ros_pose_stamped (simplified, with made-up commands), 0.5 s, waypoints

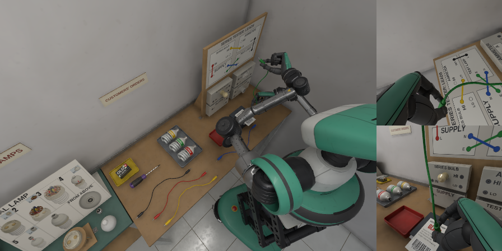R 499 -86 155, -25 60 -76, 81 56 17, 0, tips 15 37 124, 16 59 125, 7 44 65, -9 41 57, -21 41 52. L 512 -46 490, 83 51 -24, -55 81 -17, 1, tips 15 -35 124, 16 -57 126, 7 -45 62, -10 -43 56, -22 -42 51. Base. Camera -44 505 1053, 53 -15 -84, -34 -94 -4
right_pose: {position: {x: 0.4989, y: -0.0859, z: 0.1551}, orientation: {x: -0.410, y: -0.844, z: -0.226, w: 0.261}}
right_gripper: {position: 0.0000}
right_thumb: {thumb_x: 0.0147, thumb_y: 0.0372, thumb_z: 0.1239}
right_index: {index_x: 0.0157, index_y: 0.0594, index_z: 0.1248}
right_middle: {middle_x: 0.0067, middle_y: 0.0444, middle_z: 0.0645}
right_ring: {ring_x: -0.0094, ring_y: 0.0407, ring_z: 0.0572}
right_little: {little_x: -0.0213, little_y: 0.0405, little_z: 0.0521}
left_pose: {position: {x: 0.5119, y: -0.0460, z: 0.4901}, orientation: {x: -0.281, y: 0.734, z: 0.117, w: 0.607}}
left_gripper: {position: 0.0010}
left_thumb: {thumb_x: 0.0152, thumb_y: -0.0349, thumb_z: 0.1243}
left_index: {index_x: 0.0158, index_y: -0.0573, index_z: 0.1257}
left_middle: {middle_x: 0.0066, middle_y: -0.0446, middle_z: 0.0624}
left_ring: {ring_x: -0.0101, ring_y: -0.0431, ring_z: 0.0556}
left_little: {little_x: -0.0221, little_y: -0.0421, little_z: 0.0505}
base: {forward: 0.0000, left: 0.0000, turn_left: 0.000}

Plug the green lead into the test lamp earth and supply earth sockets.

right_pose: {position: {x: 0.4987, y: -0.0932, z: 0.1847}, orientation: {x: -0.290, y: -0.947, z: -0.128, w: 0.055}}
right_thumb: {thumb_x: 0.0159, thumb_y: 0.0510, thumb_z: 0.1192}
right_index: {index_x: 0.0175, index_y: 0.0477, index_z: 0.1206}
right_middle: {middle_x: 0.0068, middle_y: 0.0454, middle_z: 0.0624}
right_ring: {ring_x: -0.0100, ring_y: 0.0433, ring_z: 0.0557}
right_little: {little_x: -0.0210, little_y: 0.0405, little_z: 0.0520}
left_pose: {position: {x: 0.5070, y: 0.0189, z: 0.4240}, orientation: {x: -0.184, y: 0.811, z: 0.115, w: 0.543}}
left_gripper: {position: 0.0000}
left_thumb: {thumb_x: 0.0165, thumb_y: -0.0497, thumb_z: 0.1194}
left_index: {index_x: 0.0185, index_y: -0.0426, index_z: 0.1200}
left_ring: {ring_x: -0.0102, ring_y: -0.0433, ring_z: 0.0555}
left_little: {little_x: -0.0218, little_y: -0.0421, little_z: 0.0504}
base: {forward: 0.0000, left: 0.0001, turn_left: 0.000}
